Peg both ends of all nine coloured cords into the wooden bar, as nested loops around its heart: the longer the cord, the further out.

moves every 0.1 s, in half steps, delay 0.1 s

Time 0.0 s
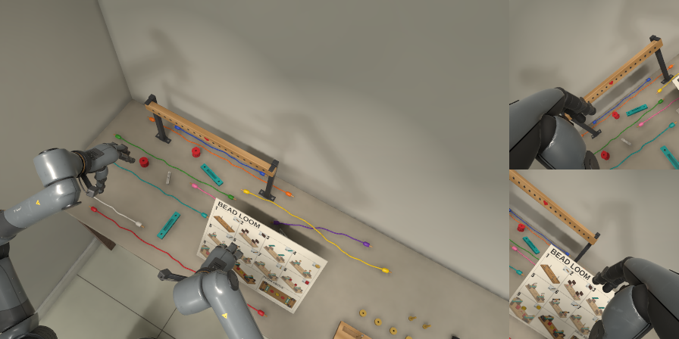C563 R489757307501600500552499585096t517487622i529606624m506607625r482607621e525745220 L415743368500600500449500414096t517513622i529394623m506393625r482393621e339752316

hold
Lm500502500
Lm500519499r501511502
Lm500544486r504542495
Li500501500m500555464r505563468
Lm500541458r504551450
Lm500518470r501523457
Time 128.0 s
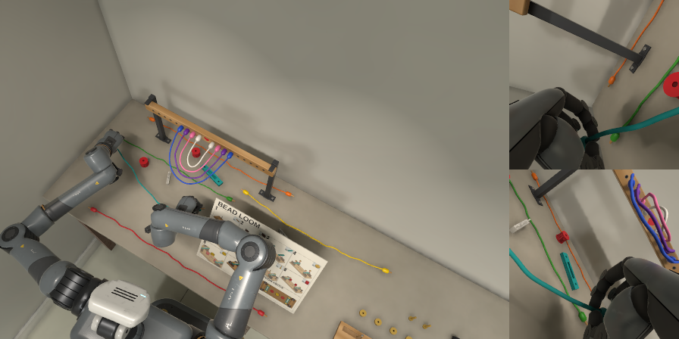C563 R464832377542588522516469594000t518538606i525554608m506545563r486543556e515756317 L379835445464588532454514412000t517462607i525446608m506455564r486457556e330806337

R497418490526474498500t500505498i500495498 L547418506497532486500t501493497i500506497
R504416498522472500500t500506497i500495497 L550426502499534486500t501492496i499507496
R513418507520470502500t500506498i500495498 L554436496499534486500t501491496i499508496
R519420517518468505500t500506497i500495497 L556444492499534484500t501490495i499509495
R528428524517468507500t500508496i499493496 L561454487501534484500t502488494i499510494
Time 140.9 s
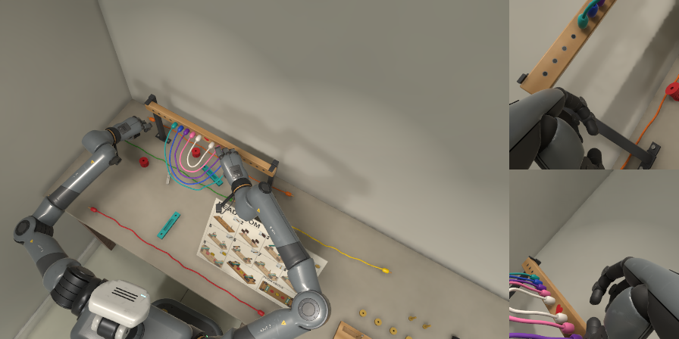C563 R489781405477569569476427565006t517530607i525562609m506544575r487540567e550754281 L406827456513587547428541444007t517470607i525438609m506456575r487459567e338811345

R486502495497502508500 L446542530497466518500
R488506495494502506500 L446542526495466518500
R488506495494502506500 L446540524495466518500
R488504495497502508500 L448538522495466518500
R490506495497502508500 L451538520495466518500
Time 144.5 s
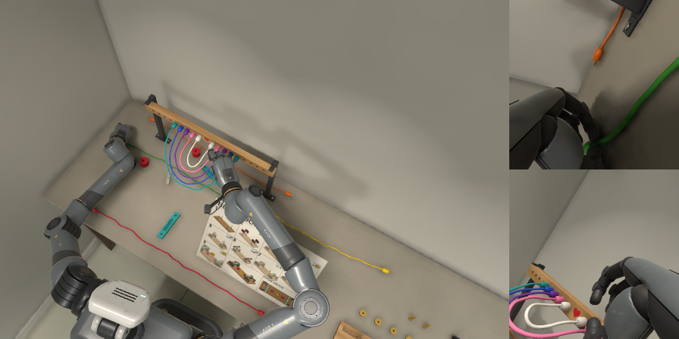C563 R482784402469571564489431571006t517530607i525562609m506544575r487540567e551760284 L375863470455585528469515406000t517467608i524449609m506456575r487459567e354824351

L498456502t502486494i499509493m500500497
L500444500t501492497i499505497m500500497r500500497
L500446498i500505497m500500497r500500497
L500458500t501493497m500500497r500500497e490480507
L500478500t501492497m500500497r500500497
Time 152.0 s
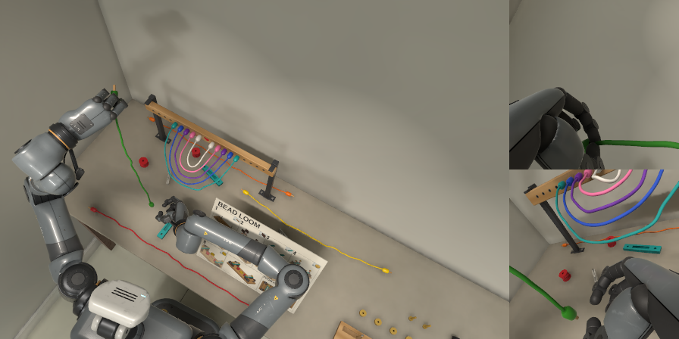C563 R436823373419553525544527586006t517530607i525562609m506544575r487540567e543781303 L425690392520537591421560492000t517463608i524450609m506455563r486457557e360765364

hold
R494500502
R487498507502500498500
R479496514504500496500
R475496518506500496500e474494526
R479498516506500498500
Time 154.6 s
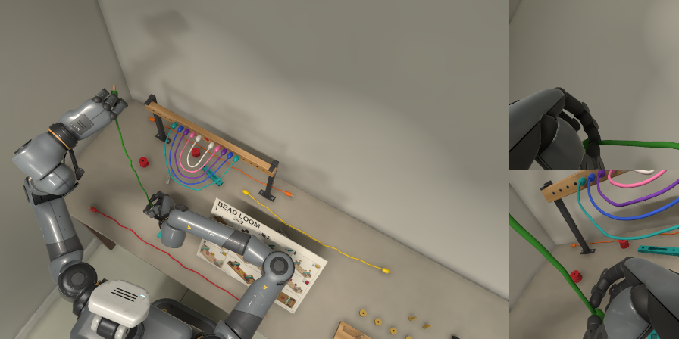C563 R425823378421555526544523587001t517533607i525557609m506544575r487540567e533781312 L425690392520537591421560492000t517463608i524450609m506455563r486457557e360765364

Rt500504500i500495500
Rt500499500i499495499
Ri499494498
Rt500502499i500498499
Rt501507497i500496496m500500499r500500499
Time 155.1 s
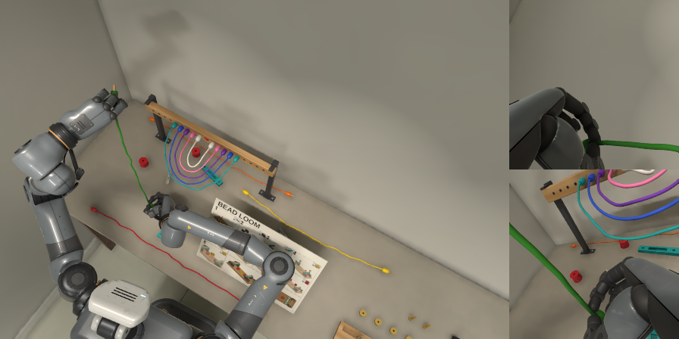C563 R425823378421555526544523587000t517534608i524552610m506544575r487540567e533781312 L425690392520537591421560492000t517463608i524450609m506455563r486457557e360765364

Rt501509496i499494495m500500497r500500497
hold
Rm500500497r500500497
Rt501507497m500500497r500500497
Rt501508497m500500497r500500497
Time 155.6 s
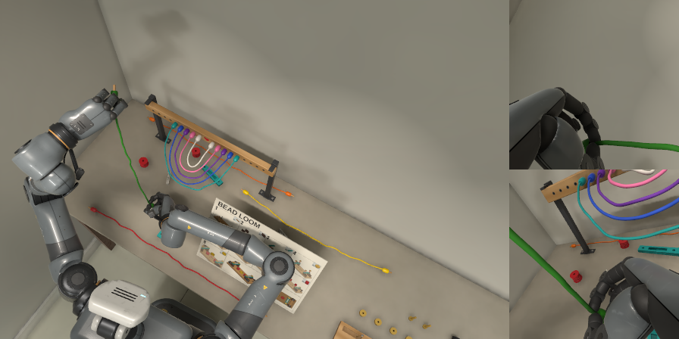C563 R425823378421555526544523587000t517535607i524551609m506544572r487540563e533781312 L425690392520537591421560492000t517463608i524450609m506455563r486457557e360765364

Rm500500497r500500497
Ri499493496m500500497r500500497
Rm500500497
Rt501508496m500500497r500501498
Rt501509496i499492495m500500497
Rm500501498r500501499
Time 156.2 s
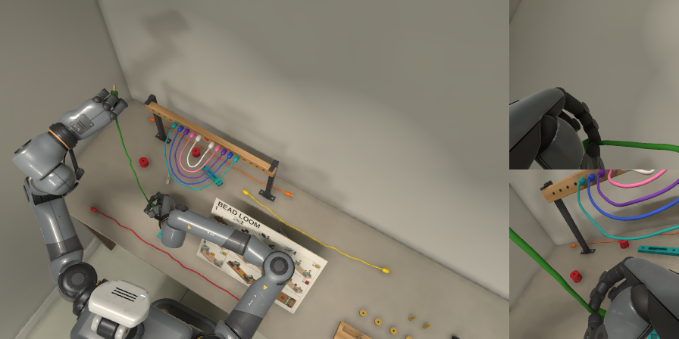C563 R425823378421555526544523587000t517536607i524551609m506544565r487541558e533781312 L425690392520537591421560492000t517463608i524450609m506455563r486457557e360765364

Rm500501498r500501499
R502498502502500500500t501510496i499491495r500501499
R506492502504498498500 L502506502498502502500
R512484501508496495500i499491494 L502516504494504502500
R520472504513492493500t502511495i499490494 L505528508490508503500
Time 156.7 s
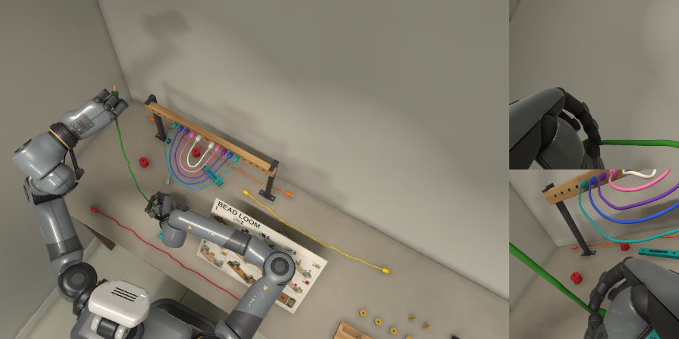C563 R426822378421556526544520588000t517536608i524551609m506545563r486543557e533781312 L425691392520539590420560492000t517463608i524450609m506455563r486457557e359765364

R531458506519488490500 L507540512488510503500
R539448507525484488500i499490493 L508554519486514503500
R543442509529484486500t502512494i499490493 L510562523482516505500
R545440509531484484500i499489493 L508566527480516506500
R547442508531484484500 L508568529482516503500
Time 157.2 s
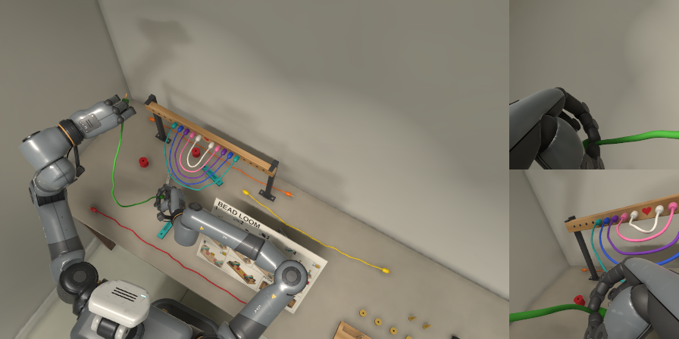C563 R435809380424558529533495594000t517537608i524550609m506545563r486543557e540773304 L427705396529551581417556495000t517463608i524450609m506455563r486457557e359774366

R551444508529484482500t502512494 L511572533482516503500
R553450510529486480500i499489492e524456452 L511574535482516503500
R557456512529486480500e520458452 L511576541482516503500
R561460513529488480500t502513493i499488492e516460453 L512578545482516503500
R566466517526490476500i499488491e513462455 L514582549482514503500
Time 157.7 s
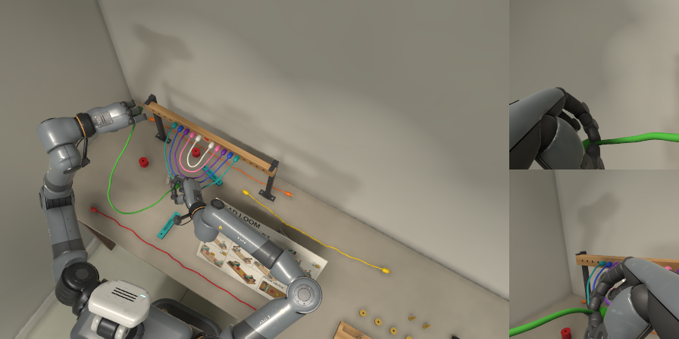C563 R450795383431563536516464592000t517537607i524550609m506545563r486543557e548762292 L431726406539564566415553499000t517463608i524450609m506455563r486457557e360788367

R568472517524490474500t502514493i499487491e507460457 L514586551482514503500
R568480519524490472500e499454462 L512590553482516501500
R570484521522490470500 L508592556482514501500
R570490523518492471500 L506594556482514501500
R570494523516494469500 L504596554484514499500i499507496
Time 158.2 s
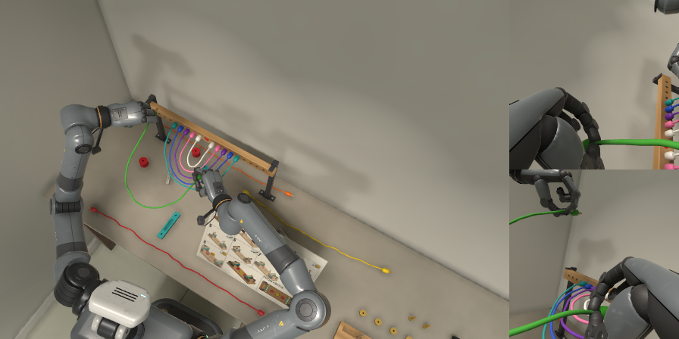C563 R470789389445570546495443582000t517538607i524550609m506545563r486543557e548749280 L434751420546575548414551502000t517463608i524450609m506455563r486457557e362802365

R570500523513496467500 L502596552486512499500
R568504525509496465500 L500598550486510499500
R568510529505496463500 L498600546486510499500
R567512531503498462500 L493598545486510499500
R560516529501498466500 L493588539488508499500
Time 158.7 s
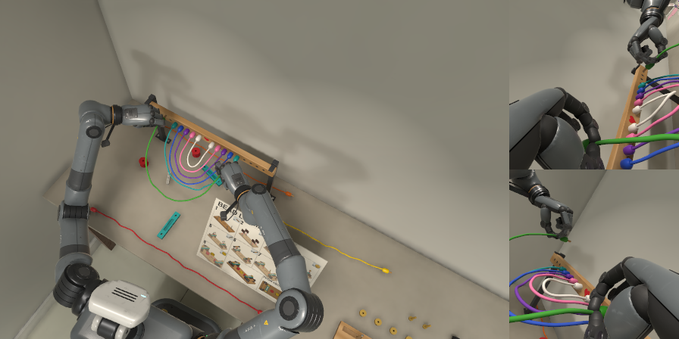C563 R487790395465579551474440576000t517538607i524550609m506545563r486543557e539734278 L435776432551579533415553504000t517463608i524450609m506455563r486457557e365812363

R552516526498498470500 L494576529490506501500
R538514519498500478500 L497552518494504500500
R523508510499500486500 L497530510498504500500
R510504503 L498514504500502500500
hold
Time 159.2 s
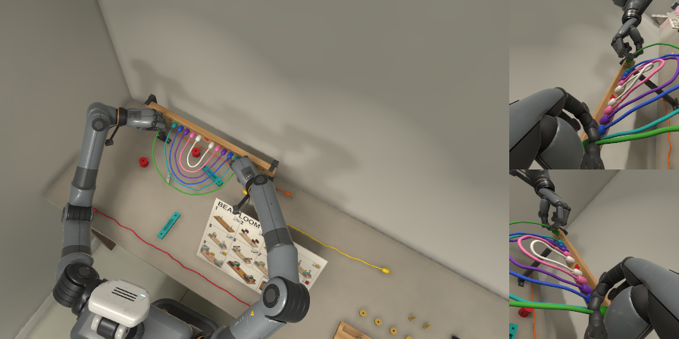C563 R501794402484585550459448575000t517538607i524550609m506545563r486543557e530728283 L433794440554581523416554506000t517463608i524450609m506455563r486457557e367816362

R500500500
hold
R500500500500502500500
R500502500500506504500 L500500500496498498500
R500506500501510510500 L500500500494494496500
R500510502501514516500 L500502502490490495500
